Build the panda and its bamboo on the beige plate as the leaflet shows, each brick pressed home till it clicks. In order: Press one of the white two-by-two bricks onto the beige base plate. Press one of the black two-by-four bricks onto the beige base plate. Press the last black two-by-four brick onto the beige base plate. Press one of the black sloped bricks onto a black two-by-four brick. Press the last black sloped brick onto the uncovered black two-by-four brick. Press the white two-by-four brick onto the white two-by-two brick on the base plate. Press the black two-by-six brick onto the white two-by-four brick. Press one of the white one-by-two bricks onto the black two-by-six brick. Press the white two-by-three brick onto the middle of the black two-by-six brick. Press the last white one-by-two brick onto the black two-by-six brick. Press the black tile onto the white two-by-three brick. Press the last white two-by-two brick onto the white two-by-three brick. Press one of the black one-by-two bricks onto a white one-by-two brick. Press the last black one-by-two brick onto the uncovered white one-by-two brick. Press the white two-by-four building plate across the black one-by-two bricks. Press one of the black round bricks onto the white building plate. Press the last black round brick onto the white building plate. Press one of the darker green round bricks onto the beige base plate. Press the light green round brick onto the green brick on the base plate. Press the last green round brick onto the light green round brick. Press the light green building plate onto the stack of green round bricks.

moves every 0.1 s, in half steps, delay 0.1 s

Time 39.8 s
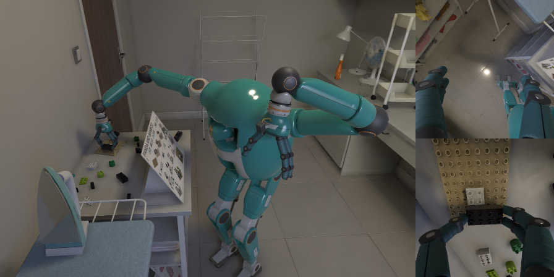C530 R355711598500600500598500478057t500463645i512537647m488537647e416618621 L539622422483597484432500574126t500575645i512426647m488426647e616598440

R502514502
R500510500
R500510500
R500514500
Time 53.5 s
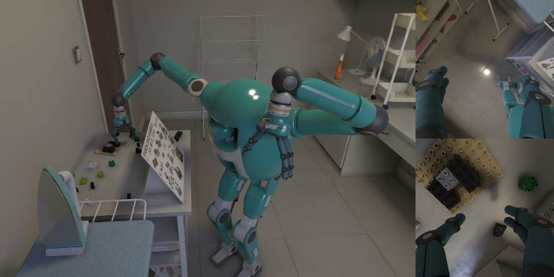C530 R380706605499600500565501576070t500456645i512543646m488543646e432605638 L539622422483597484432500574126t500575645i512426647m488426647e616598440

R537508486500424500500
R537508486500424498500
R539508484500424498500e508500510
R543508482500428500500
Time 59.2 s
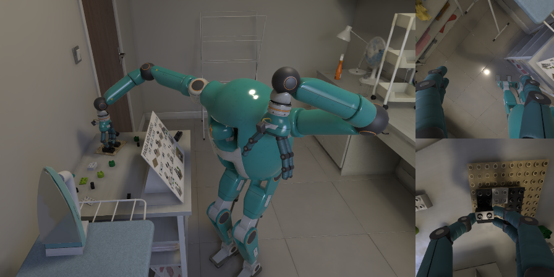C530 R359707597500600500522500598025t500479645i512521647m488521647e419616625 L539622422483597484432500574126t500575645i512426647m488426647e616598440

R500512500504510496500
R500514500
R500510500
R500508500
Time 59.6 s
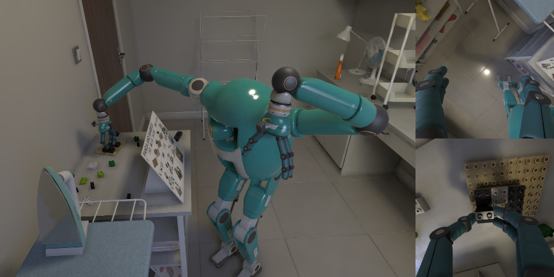C530 R359709597502600502527498596025t500479645i512521647m488521647e418617624 L539622422483597484432500574126t500575645i512426647m488426647e616598440

R500510500
R500512500
R500516500
R500524500
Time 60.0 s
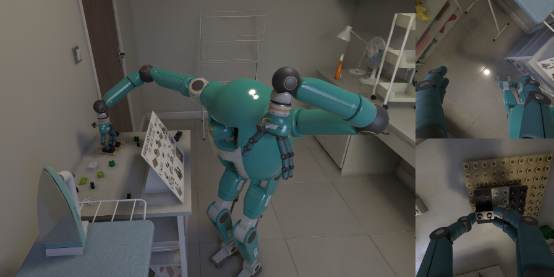C530 R359711597501600502527498596025t500479645i512521647m488521646e417618623 L539622422483597484432500574126t500575645i512426647m488426647e616598440

R500528500
R500526500
R500524500
R500516500
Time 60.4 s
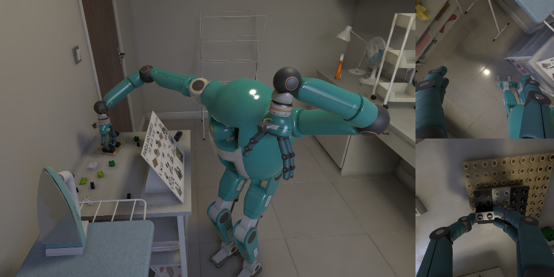C530 R359712597501600502527498596025t500479644i512521646m488522646e417619623 L540622422483597485432500574126t500575645i512426647m488426647e616598440

R500508500
R500508500500500498500
hold
hold
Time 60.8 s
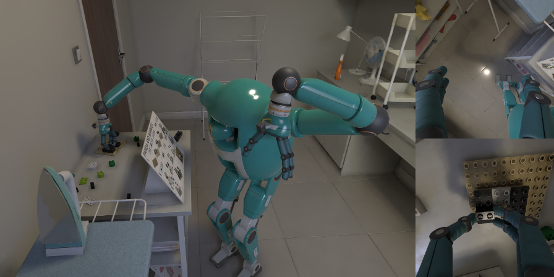C530 R359711597501600502527498596025t500479645i512521646m488522646e417618623 L539622422483597485432500574126t500575645i512426647m488426647e616598440

hold
R500504500t500517494i500485496m500486496
R500500500t500506498i500495499m500495499
Rt500499500i500501500m500501500
Rt500498500i500502500m500502500
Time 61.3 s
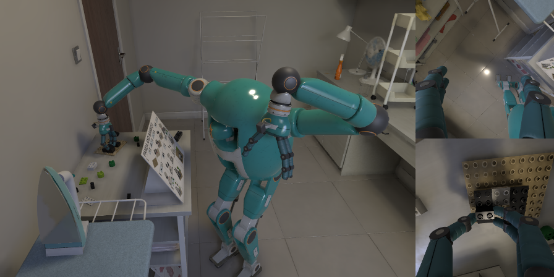C530 R359711597502600502527498596029t500477645i512523647m488523646e417618623 L539622422483597484432500574126t500575645i512426647m488426647e616598440

Rt500497500i500503500m500503500
Rt500497500i500503500m500503500
R500498500
R500492500t500498500i500502500
R504476502500502500500t500498500
R514460505500506500500
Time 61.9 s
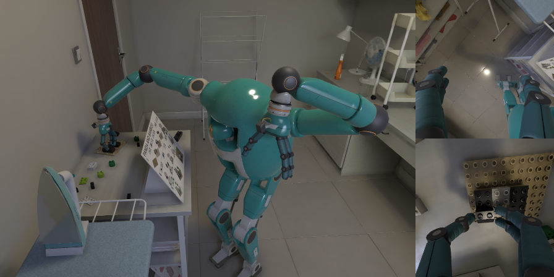C530 R359710597502600502527498596036t500474645i512526647m488527647e418617624 L539622422483597484432500574126t500575645i512426647m488426647e616598440

R537452512500518502500
R557456520498532502500t500499500
R569482525498540502500
R569512525498540500500
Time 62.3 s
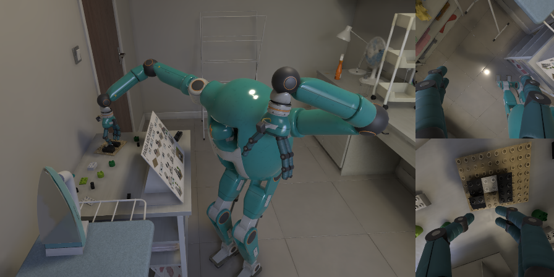C530 R368701600500600501543499590037t500472645i512527647m488527647e426608634 L539622422483597484432500574126t500575645i512426647m488426647e616598440

R555526518498530500500
R537524512500518500500
R518514505500508500500
R506506502
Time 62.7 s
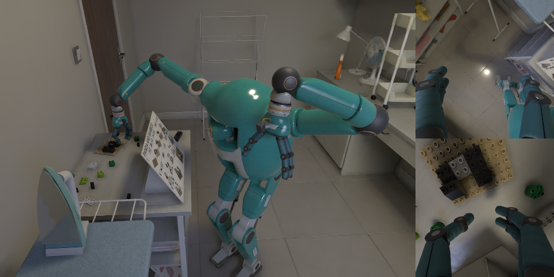C530 R378705603499600500559500581038t500472645i512527647m488527647e430606637 L539622422483597484432500574126t500575645i512426647m488426647e616598440

hold
hold
hold
B495497503
B486492509
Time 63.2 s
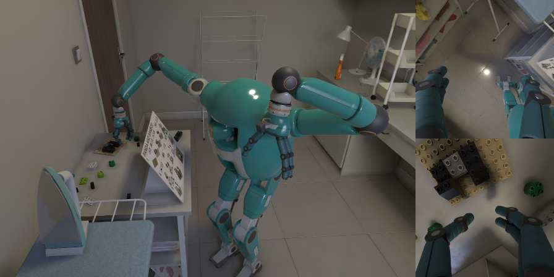C530 R379706603500600500559500580038t500472645i512527647m488527647e430606637 L539622422483597485432500574126t500575645i512426647m488426647e616598441

B476486515
B467481521
B458476526
B452472530
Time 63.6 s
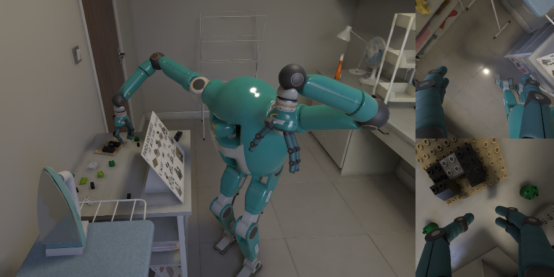C530 R380706607500600500555500583038t500472645i512527647m488527647e430606645 L550622435484597484429500570126t500575645i512426647m488426647e627598460

B448469533
B445467536
B443466537
B443466536
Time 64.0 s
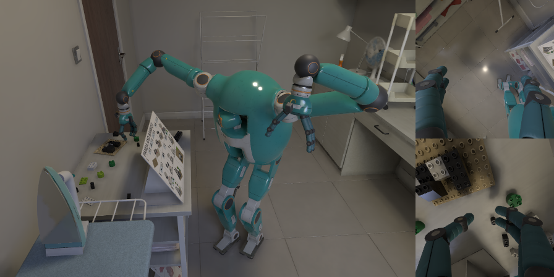C530 R382706617500600500546500589038t500472645i512527647m488527647e428606660 L569622462486597482422500562126t500575645i512426647m488426647e644598496

B445467535
B448470533
B454473530
B461477526
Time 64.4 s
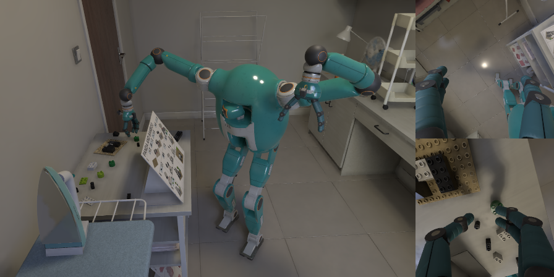C530 R384706625500600500538500592038t500472645i512527647m488527647e425606670 L583622489487597481416500555126t500575645i512426647m488426647e654598524

B468482520
B477487514
B487492508
B495497504
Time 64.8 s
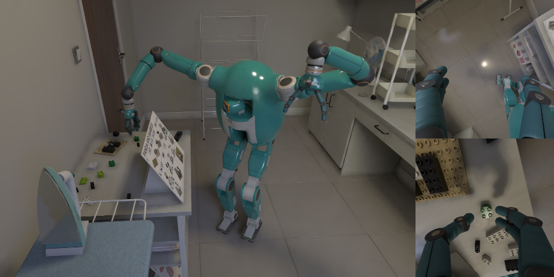C530 R384706632500600500532500595038t500472645i512527647m488527647e423606679 L592622508489597480413500550126t500575645i512426647m488426647e660598547

B495496504
B490492507
B482485512
B476479517
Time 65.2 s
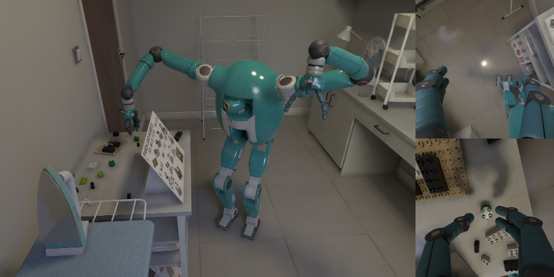C530 R384706632500600500530500595038t500472645i512527647m488527647e421606682 L594622512489597480412500548126t500575645i512426647m488426647e661598556

B470475521
B466471524
B462467526
B459465529
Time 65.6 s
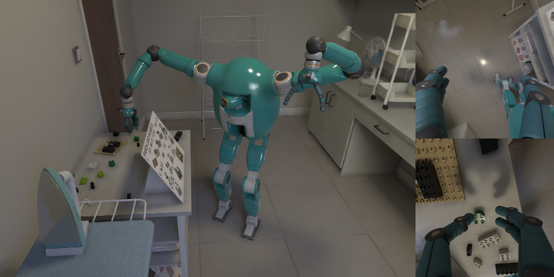C530 R381706637500600500525500597038t500472645i512527647m488527647e416606688 L597622530490597480410500543126t500575645i512426647m488426647e662598575

B457463530
B457462531
B457462531
B458463531
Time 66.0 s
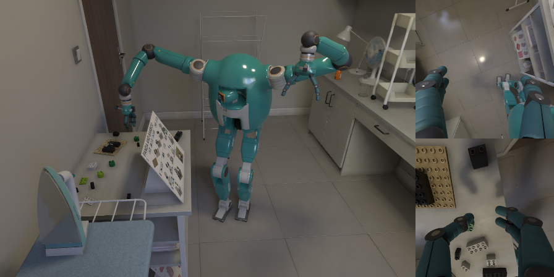C530 R376705646500600500516500599038t500472645i512527647m488527647e406606699 L601622558492597479406500535126t500575645i512426647m488426647e661598608

B459464529
B462467527
B466471524
B470475521
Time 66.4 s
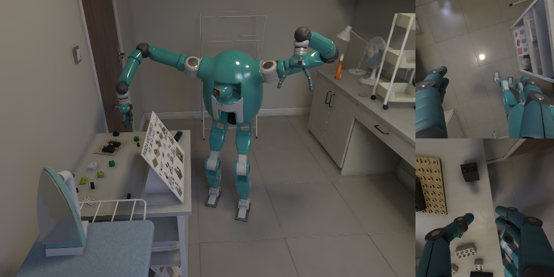C530 R369706654500600500506500600038t500472645i512527647m488527647e393606710 L602622589494597478403500525126t500575645i512426647m488426647e657598647

B475479518
B481484514
B488489509
B494495504
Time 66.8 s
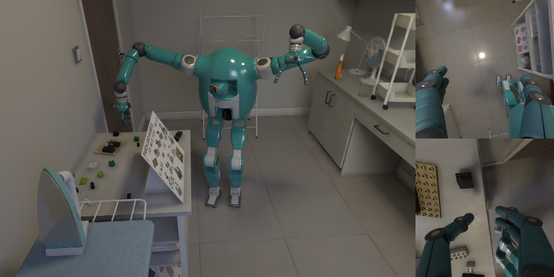C530 R366706657500600500502500600038t500472645i512527647m488527647e389606714 L602622603495597477402500521126t500575645i512426647m488426647e654598661

hold
hold
hold
hold
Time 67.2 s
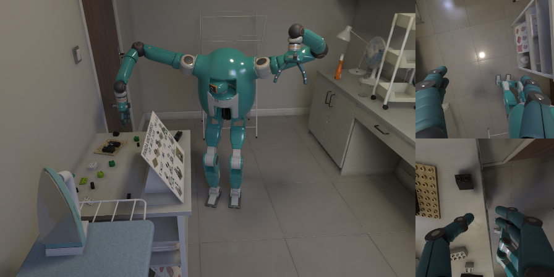C530 R366706657500600500501500600038t500472645i512527647m488527647e388606715 L602622604496597478402500520126t500575645i512426647m488426647e654598663

R482506488t500498500i500502499m500502500
R464510474
R450514463i500502500m500502500
R444516458
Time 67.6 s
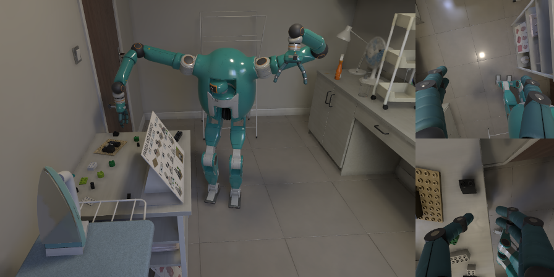C530 R362707655500600500501500600040t500471645i512528646m488528647e387608712 L602622605496597478402500520126t500575645i512426647m488426647e654598663

R453514466
R468508476500500500500
R480504487
R490502493
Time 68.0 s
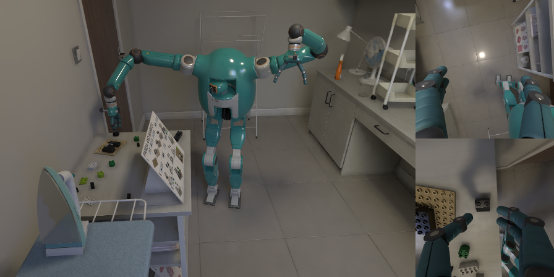C530 R352709648500600500501500600042t500470645i512529647m488529647e385614703 L602622605496597478402500520126t500575645i512426647m488426647e654598663

hold
hold
hold
R496516502500498500500
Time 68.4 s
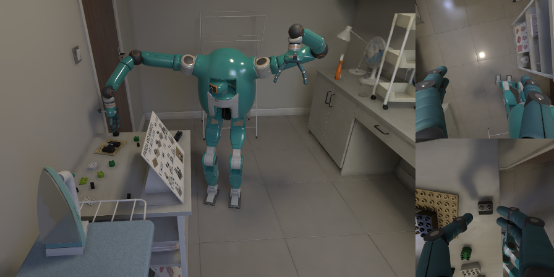C530 R351710647500600500501500600042t500470645i512529647m488529647e385615702 L602622605496597478402500520126t500575645i512426647m488426647e654598663

R493534503
R495540504
R499534502
R499520502
